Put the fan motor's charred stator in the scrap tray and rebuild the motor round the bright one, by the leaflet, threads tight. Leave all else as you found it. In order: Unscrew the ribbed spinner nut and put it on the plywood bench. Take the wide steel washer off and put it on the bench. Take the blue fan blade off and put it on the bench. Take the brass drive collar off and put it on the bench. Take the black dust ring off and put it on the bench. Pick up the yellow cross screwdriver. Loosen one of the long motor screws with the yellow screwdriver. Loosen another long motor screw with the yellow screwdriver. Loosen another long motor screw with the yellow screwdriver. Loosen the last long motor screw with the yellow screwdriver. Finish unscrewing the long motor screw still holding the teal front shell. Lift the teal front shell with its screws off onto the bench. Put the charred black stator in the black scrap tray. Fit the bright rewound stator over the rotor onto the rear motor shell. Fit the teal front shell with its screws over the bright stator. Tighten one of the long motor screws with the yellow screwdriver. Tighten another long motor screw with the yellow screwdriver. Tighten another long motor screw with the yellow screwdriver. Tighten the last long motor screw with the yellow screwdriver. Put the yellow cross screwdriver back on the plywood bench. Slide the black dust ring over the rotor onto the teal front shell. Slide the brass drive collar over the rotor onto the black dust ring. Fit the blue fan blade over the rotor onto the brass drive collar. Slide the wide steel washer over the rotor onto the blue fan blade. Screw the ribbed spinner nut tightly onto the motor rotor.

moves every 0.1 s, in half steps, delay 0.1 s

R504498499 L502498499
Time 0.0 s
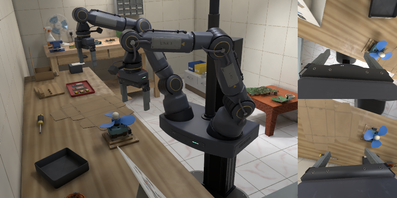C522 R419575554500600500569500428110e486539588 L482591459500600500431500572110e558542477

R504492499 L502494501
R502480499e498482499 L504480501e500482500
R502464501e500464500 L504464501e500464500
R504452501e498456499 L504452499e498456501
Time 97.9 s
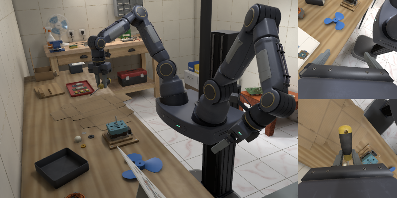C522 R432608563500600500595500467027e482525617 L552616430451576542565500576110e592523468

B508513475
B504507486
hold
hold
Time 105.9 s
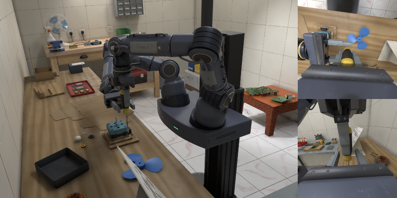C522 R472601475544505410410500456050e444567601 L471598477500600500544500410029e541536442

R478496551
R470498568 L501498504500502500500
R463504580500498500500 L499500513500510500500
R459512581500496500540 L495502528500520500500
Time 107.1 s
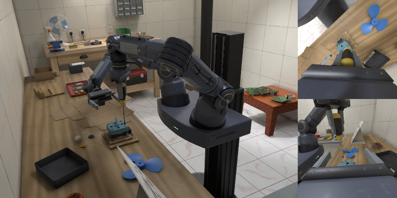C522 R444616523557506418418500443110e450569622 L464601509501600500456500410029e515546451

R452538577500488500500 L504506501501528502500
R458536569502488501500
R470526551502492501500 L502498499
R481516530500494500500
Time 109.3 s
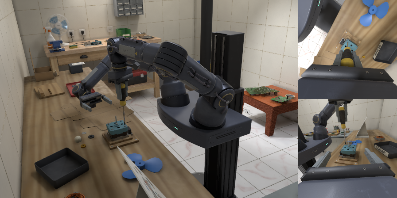C522 R432626541565507425424500435110e448577622 L465604510500600500442500419029e515548449

R502498499 L502506499500450500500
L502506501500406500500
L501506502500384500500
L501506502500380500500e511474520
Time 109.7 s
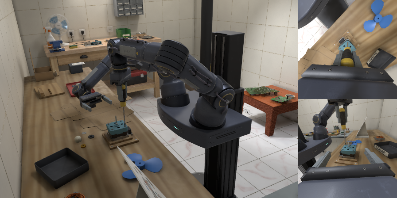C522 R432626541565507425424500435110e447577621 L465605510500600500484500401029e517543452

L501506502500378500500
L500504500500378500500
L500504500500380500500
L500504500500376500500
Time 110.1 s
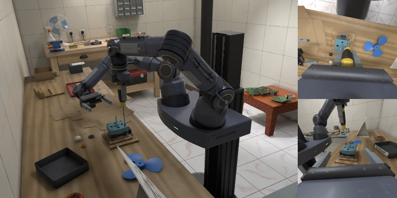C522 R432626541565507425424500435110e447577621 L464605510500600500566500425029e521536457

L499504498500376500500e510478522
L499504498500376500500
L499504496500378500500
L499504496500378500500
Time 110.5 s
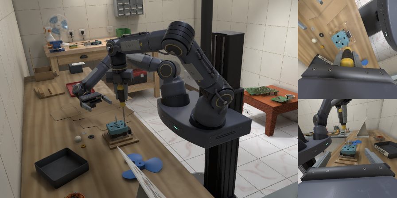C522 R432626541565507425424500435110e447577621 L463605510500600500600500507029e523531462

L501504496500380500500
L501504496500378500500
L503504495500378500500e511486520
L503504495500378500500
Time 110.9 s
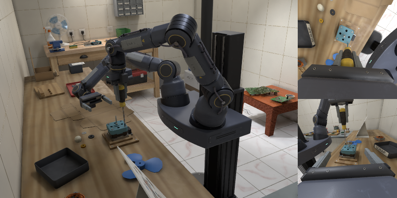C522 R432626541565507425424500435110e447577621 L463605510500600500557500582029e526527467

L505504495500378500500
L505504497500376500500
L505504497500376500500
L506504498500378500500
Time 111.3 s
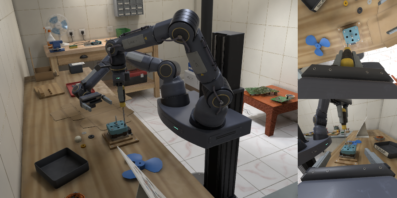C522 R432626541565507425424500435110e447577621 L463605509500600500471500596029e529524473

L506504498500380500500
L506504498500378500500e507490521
L506504500498380501500
L506504500498378501500
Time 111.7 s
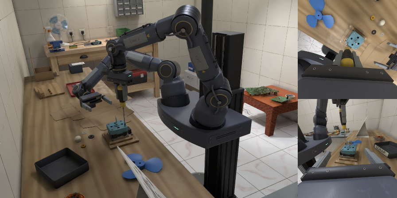C522 R432626541565507425424500435110e447577621 L464605509500600500407500538029e531521478

L506504500500378500500
L506504500500378500500
L505504503498376501500
L505504503498386501500
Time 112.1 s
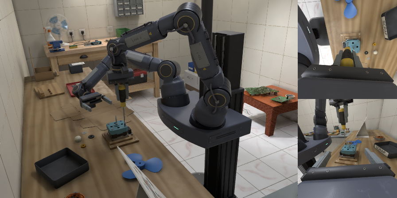C522 R432626541565507425424500435110e447577621 L464605509500600500413500452029e534519484

L504504501500426500500
hold
L504504499500494500500
hold
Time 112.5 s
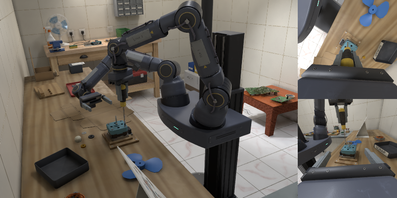C522 R432626541565507425424500435110e447577621 L465605510500600500441500419029e534518486

hold
L504492499
L503482497500510500500
L501482498500550500500e497504480
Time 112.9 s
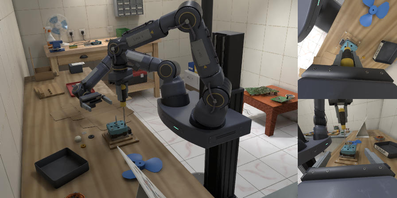C522 R432626541565507425424500435110e447577621 L465604510500600500441500419029e535518486

L501492498500594500500
L501498496500616500500
L501500496500620500500
L501500496500620500500
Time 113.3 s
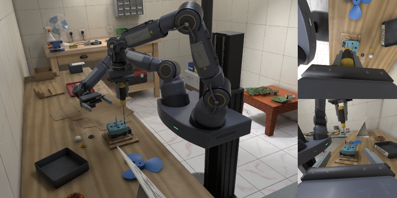C522 R432626541565507425424500435110e448577621 L464602509500600500406500465029e534519482

L499498498500622500500
L499498498500618500500
L499500498500622500500
L499500498500622500500
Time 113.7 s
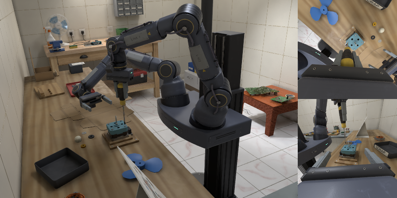C522 R432626541565507425424500435110e448577621 L464602509500600500420500560029e531522475

L498498501500620500500e484516471
L499498502500620500500
L501500502500622500500
L502498501500620500500
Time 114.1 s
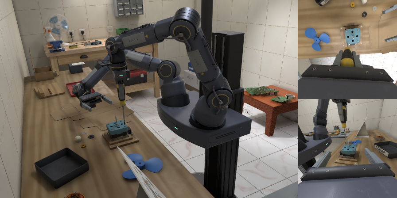C522 R432626541565507425424500435110e448577621 L463603509500600500497500600029e529525470

L502498501500620500500
L501500504500618500500
L503500503500622500500
L505500503500622500500e482524472
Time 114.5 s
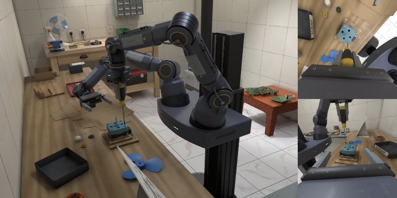C522 R432626541565507425424500435110e448577621 L463603510500600500576500564029e526528465

L505500503500620500500
L504498501500622500500
L506498500500620500500
L506500500500620500500
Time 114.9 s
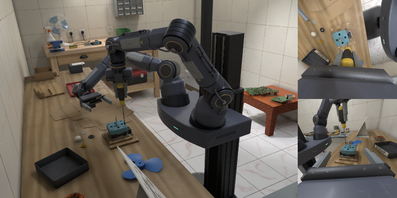C522 R432626541565507425424500435110e448577621 L463603510500600500598500480029e523533460

L506500500500620500500e483530473
L506498498500620500500
L508498498502618499500
L506500498502622499500
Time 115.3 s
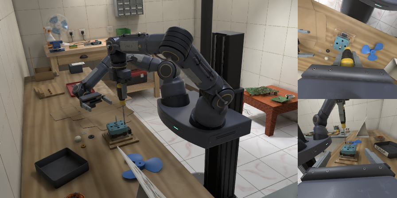C522 R432626541565507425424500435110e448577621 L464603510500600500546500411029e519539455

L505500497501620502500e481534476
L505500497501620502500
L505500495500614500500
L503508497500572500500
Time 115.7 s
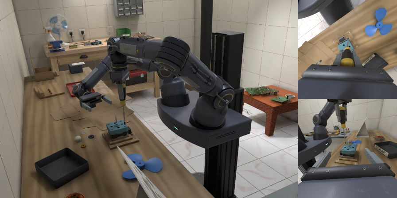C522 R432626541565507425424500435110e448577621 L464603510500600500470500405029e517544451

L502514499500516500500
L502510501500454500500
L502502501500406500500e509480512
L501502502500382500500
